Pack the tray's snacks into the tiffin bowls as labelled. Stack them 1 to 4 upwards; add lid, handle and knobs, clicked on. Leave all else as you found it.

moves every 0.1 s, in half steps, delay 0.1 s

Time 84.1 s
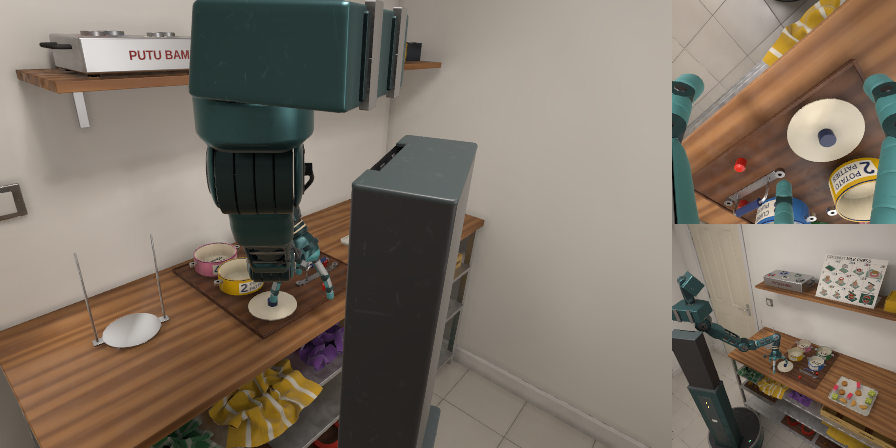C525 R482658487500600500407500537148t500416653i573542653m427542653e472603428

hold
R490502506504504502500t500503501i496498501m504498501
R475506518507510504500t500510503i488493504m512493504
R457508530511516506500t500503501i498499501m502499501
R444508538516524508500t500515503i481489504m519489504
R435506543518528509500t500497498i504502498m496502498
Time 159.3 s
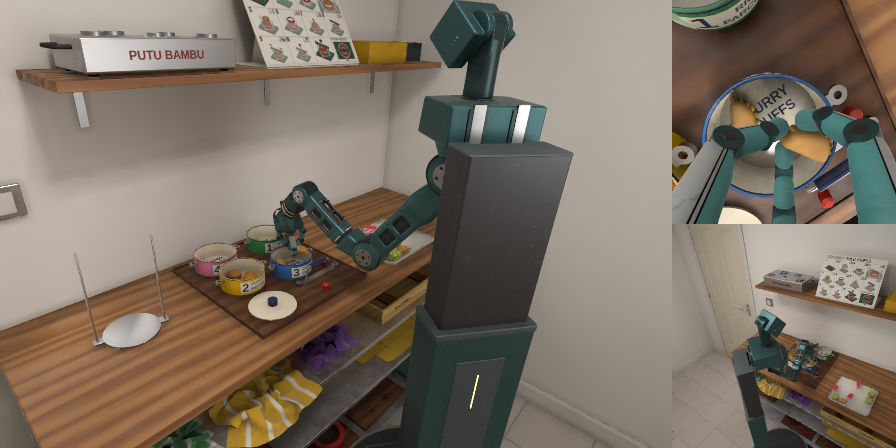C525 R469673564509597524596498473016t500496651i518510652m480512652e531645513

R500550500
R500542500t500501500m504498499
R500524500m501499500
R501508498t500499500i501500500m499500500
Rt500498500i501501500m499501500
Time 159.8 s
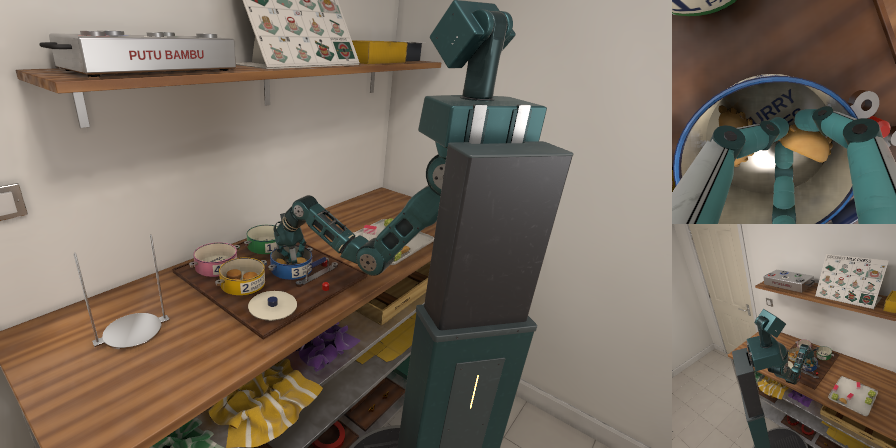C525 R469681564509597524596498473016t500496652i518510652m479512653e534647511

Rt500497500i502501500m498501500
Rt500497500i503502500
Rt500496500i504502500m497502500
R500500500501500498500m498501500
Rt500492500i501501500m500500499
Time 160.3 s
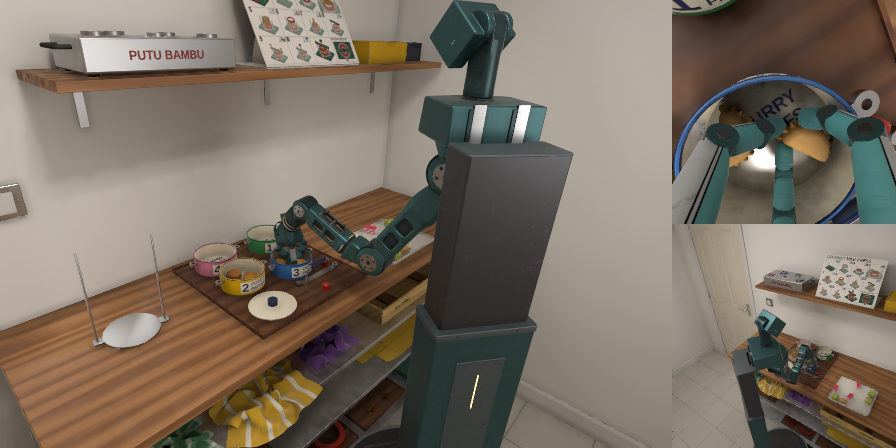C525 R470681564509597524596498473024t500491652i521512652m477513653e534647511

Rt500490501m501499500
Rm502499500
Ri499499500m502499500
Rt500498500i498499501m503498500
Ri497498501m504498500
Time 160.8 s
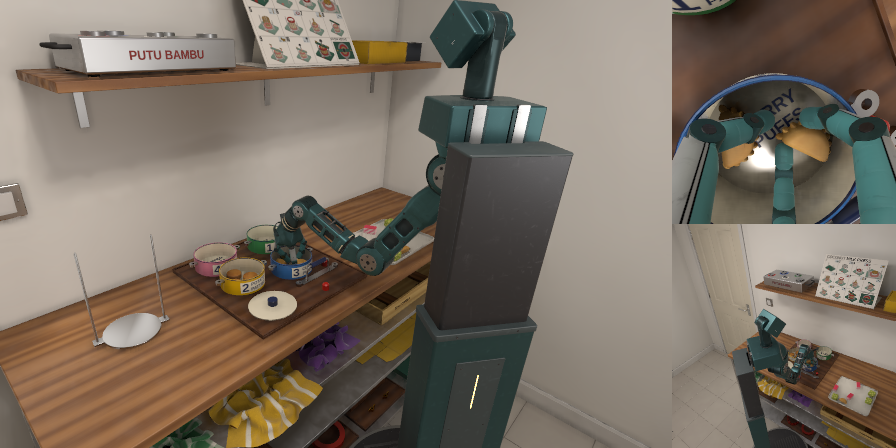C525 R470681564510596525596497473029t500481653i521512652m479512652e533647511

Rt500499500i496498501m504498500
hold
hold
R500474500i497498499m503498499
R500444500
R500416500i497498499
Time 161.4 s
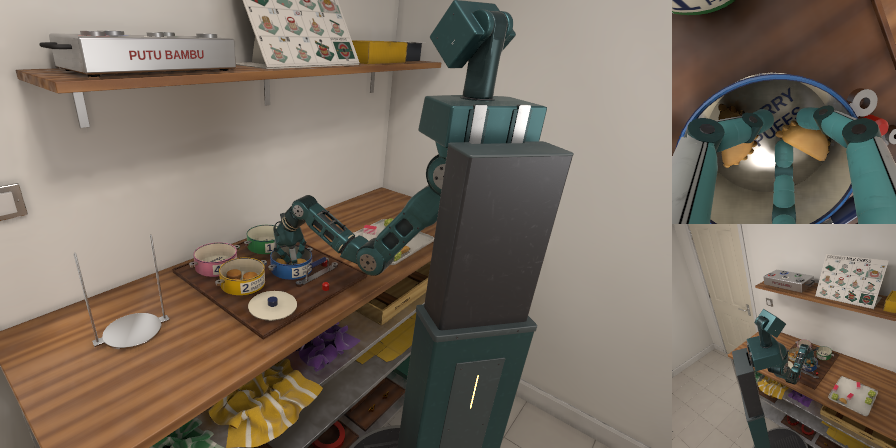C525 R469677564509596525596497474025t500480653i518511653m482510653e532646512

R505404503t500498500i501500500m499501500
R529420510497500501500
R556452520493500503500t500498500i503502500m497502500
R582488531493502503500t500498500
R598510538493502503500t500498500i503502500m498501500
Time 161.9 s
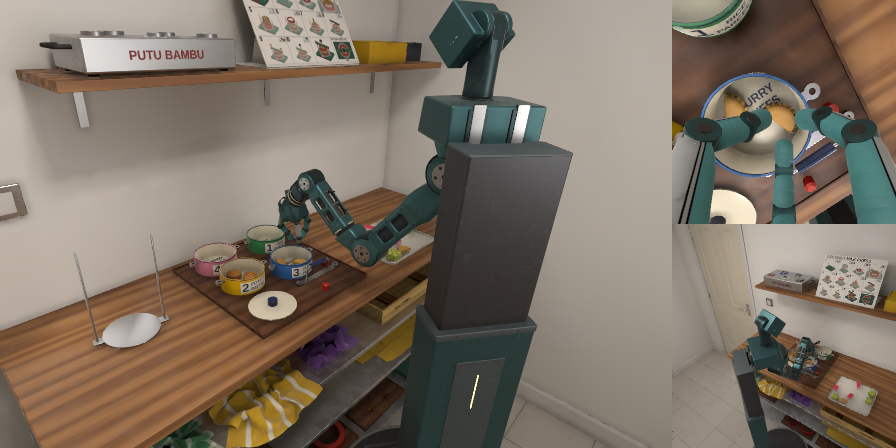C525 R477659567507597522596499474027t500478653i519511653m481511652e533644518

R606518538493502503500t500498500m498501500
R604518537493504503500t500498500i502501500m498501500
R603518538492504502500t500498500i502501500m498501500
R603516538492502502500t500498500i502501500m498501500
R605514539493502503500t500498500
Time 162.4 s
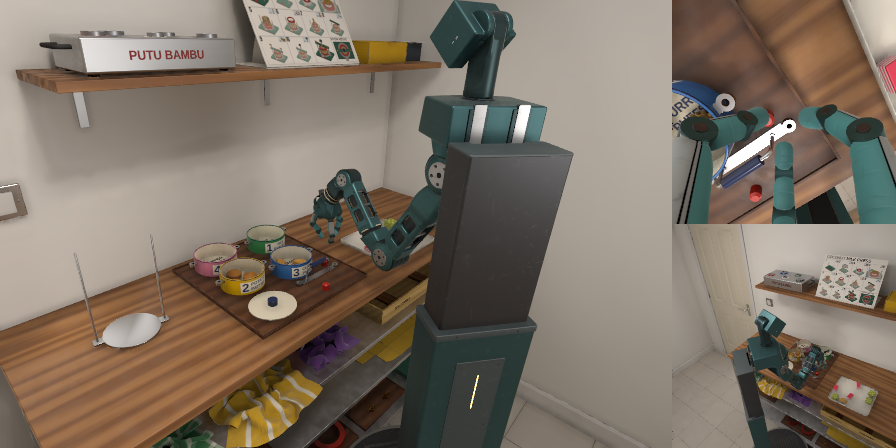C525 R505664577505599516596500471034t500475653i522513653m478512652e550649521

R605514539495502501500t500498500i502501500m498501500
R605512539495502501500
R603514538492502502500t500498500i502501500m498501500
R603516538492500502500
R603514538495500501500t500498500i502501500m498501500
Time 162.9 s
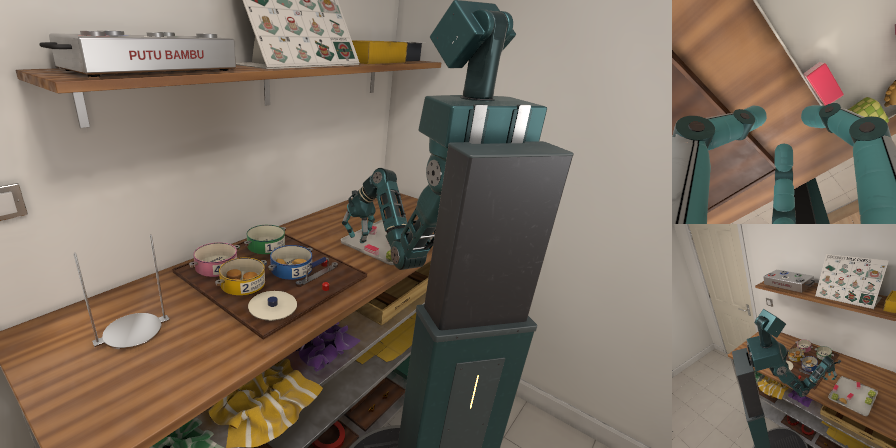C525 R533667587502600509595501470039t500472653i524514653m476514652e563650526

R603514538495500501500
R603514538493502500500
R603516538493500500500
R599514536493500500500
R579510529495500501500
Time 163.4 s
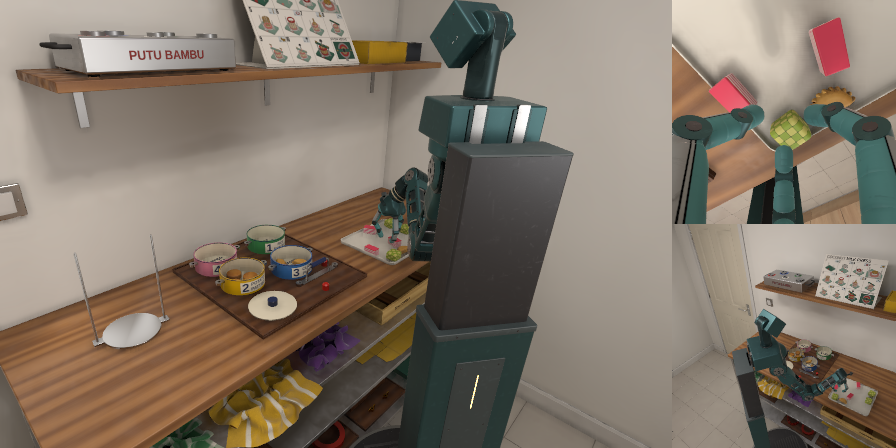C525 R561672597500600503595501470042t500471653i526515653m475515652e576646533

R556506520496500500500
R529504510
hold
R500500500500500500500
hold
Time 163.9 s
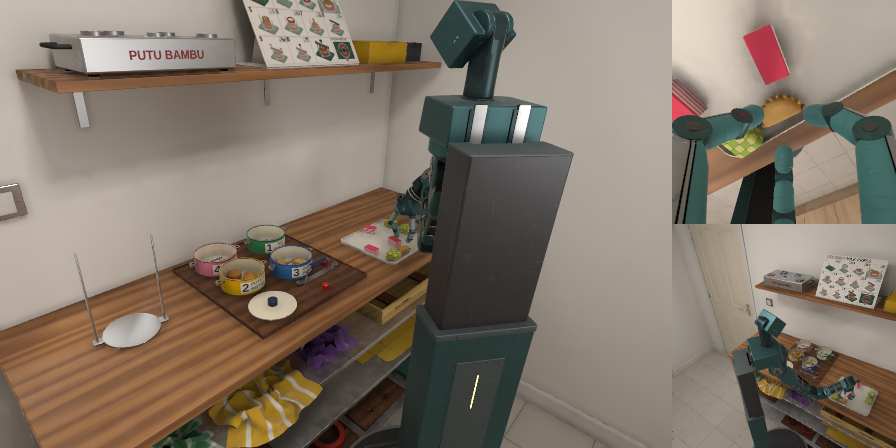C525 R571673601500600500595500470043t500471653i526515653m475515652e579643536

hold
R501516503500504500500
R502534504500506500500
R501542503
R501542503500502500500
